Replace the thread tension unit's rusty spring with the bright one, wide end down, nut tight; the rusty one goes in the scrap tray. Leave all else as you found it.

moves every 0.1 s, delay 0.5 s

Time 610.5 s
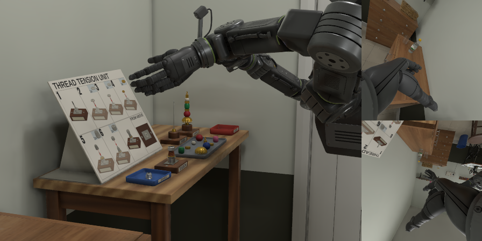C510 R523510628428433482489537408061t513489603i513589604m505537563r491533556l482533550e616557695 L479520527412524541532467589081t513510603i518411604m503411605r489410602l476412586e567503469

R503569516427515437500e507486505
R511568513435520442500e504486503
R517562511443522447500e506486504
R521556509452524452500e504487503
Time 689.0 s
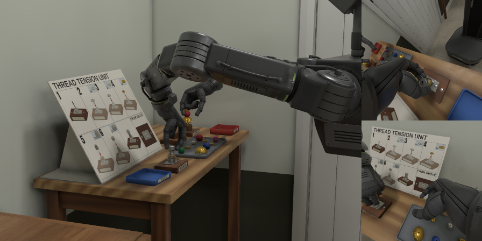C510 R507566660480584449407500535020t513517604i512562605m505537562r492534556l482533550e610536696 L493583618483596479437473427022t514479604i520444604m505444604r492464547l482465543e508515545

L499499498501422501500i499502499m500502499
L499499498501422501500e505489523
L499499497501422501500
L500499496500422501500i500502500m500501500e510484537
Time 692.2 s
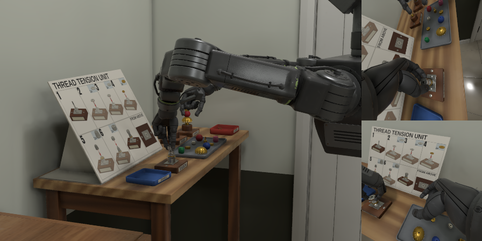C510 R507566660481584449407500536020t513517604i512562605m505537562r492534556l482533550e610536696 L493583618506596473522473406015t513474604i520446605m506447604r492467549l482467544e507517535

L504500497500578499500r499499499l500499500e511475546
L503500497500579500500e521457555
L501498496500565500500t502482494i499505498m499506498e525456551
L500498497500540501500m499504499r500499499e520468536
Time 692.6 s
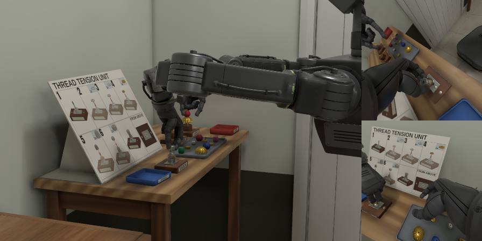C510 R507566660480584449407500536020t513517604i512562605m505537562r492534556l482533550e610536696 L493583618484596479441473424015t513474604i520446605m506447604r492466548l482466543e505524539

hold
L500498498499506501500
hold
hold
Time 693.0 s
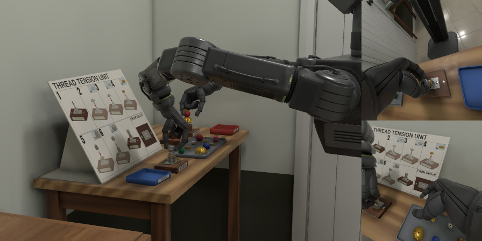C510 R507566660481584449407500535020t513517604i512562605m505537562r492534556l482533550e610536696 L493583618475597500403475498015t513476604i519449604m505449603r491465547l482465543e508518553

L501499498
Lt500486496i500505499m500504499
Lt500495499i500502500m500501500
L501499498500496501500t500501500i500499500m500499500
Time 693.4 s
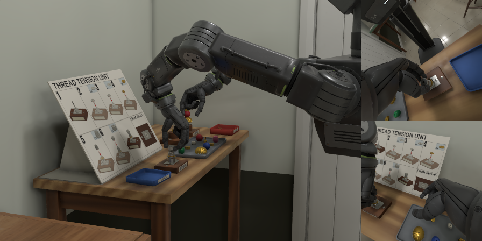C510 R507566660481584449407500535020t513517604i512562605m505537562r492534556l482533550e610536696 L493583618476597506406475522015t514475604i519447604m504448604r491464547l482465543e513509561

L501500499500475501500t500501500m500499500e492510486
L501500500500451501500t500501500i500498500m500498500e486517472
L500500501500433500500t500501500i500497500m500498500e484520462
L499499501500425500500i500498500e486518459
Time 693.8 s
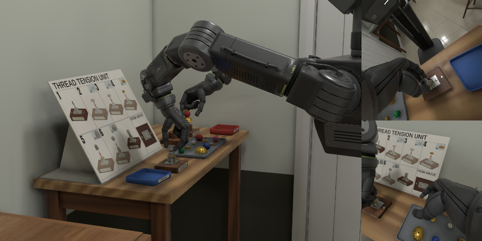C510 R507566660480584449407500535020t513517604i512562605m505537562r492534556l482533550e610536696 L493583618476597506406475522015t514475604i520447604m504448604r491464547l482465543e514509561

L499498501501423500500i499500500e490511460
L499498501501422500500i500502500
L499498501501422500500e500493471
L498499501501421500500i500501500e502491475
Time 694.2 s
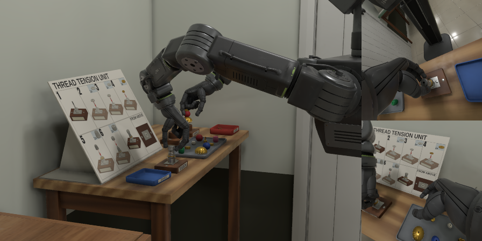C510 R508566660480583449407500535020t513517604i512562605m505537562r492534556l482533550e610536696 L493583618474596497404474491019t514478605i520445604m504446605r491464547l482465543e512511557

L498499500502422500500e501494481
L498499500502422501500m500501499e501495488
L498499499502422501500e502493497
L498499499501422501500e502495505
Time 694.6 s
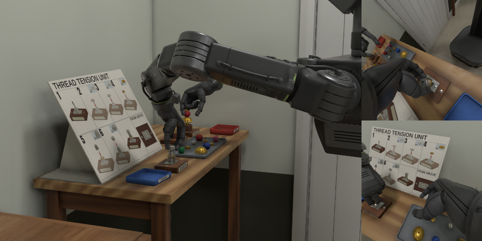C510 R507566660480584449407500535020t513517604i512562605m505537562r492534556l482533550e610536696 L493583618485596477445473421021t514478604i519445605m504444605r491464547l482465543e508515545

L498499498501422501500i500502499
L499499498501422501500
L499498497500422501500e507487531
L500499496500422501500e510484537
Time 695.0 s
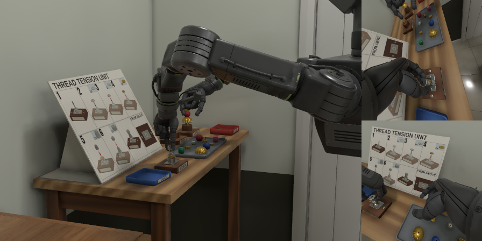C510 R507565660480584449407500535020t513517604i512562605m505537562r492534556l482533550e610536696 L493583618508596474528472408021t514478604i519444605m504444605r491464547l482465543e508512538

L501499496499422501500e511487540
L502499496499426501500e514486542
L502499497499446501500e512490533
hold
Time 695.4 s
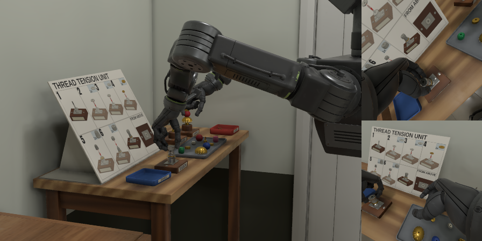C510 R507566660481584449407500535020t513517604i512562605m505537562r492534556l482533550e610536696 L493583618525596490589473464021t514478604i520445604m504445604r491464547l482465543e509509540

hold
hold
Li500499500
hold
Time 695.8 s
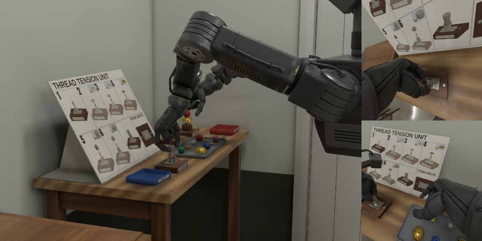C510 R507566660480584449407500535020t513517604i512562605m505537562r492534556l482533550e610536696 L492583618524596512586473544020t514478604i520446604m504445604r491464547l482465543e513504552

Lt499495500i500501501m501502501r500502509l501502507
L501499500i500501501
Lm501503501
Lt500498499i500499500m500499500r500500502l500500502
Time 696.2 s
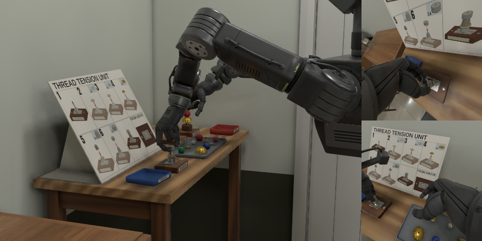C510 R507566660480584449407500535020t513517604i512562605m505537562r492534556l482533550e610536696 L492583618521597516577474558020t514478604i520446604m504445604r491464547l482465543e515502556

L500500500500513500500t500492498i500502500m500503499r500500499
L500500501500537500500t501485495i499506498m500506497r500500497l500500498
L500500501500558500500t501489497i500504499m500505498
L500499501501571500500t501488497i499504499m500505498
L501500502501576500500t501486496i499505499m500506498r500500498l501500498e484525460
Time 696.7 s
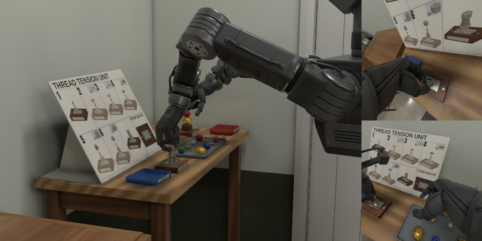C510 R507566660480584449407500536020t513517604i512562605m505537562r492534556l482533550e610536696 L493583618521597515577474558018t513476605i520445605m505446605r492466555l483467550e515502557

L501499502501577500500t501484495i499506498m499507497r500500498
L502499502501578500500t501483494i499508498m499508497r500500498l501500498
L502499502501578500500r500500498l500500498
L503499501501578500500r500500498
